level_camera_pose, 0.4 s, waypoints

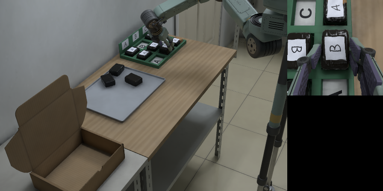R 64 939 1725, 31 82 48, 84 0 -54, 51. Base. Camera 999, -3 59 81, 100 5 0
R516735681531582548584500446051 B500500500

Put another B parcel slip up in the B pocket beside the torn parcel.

R516738681531582549584500446048
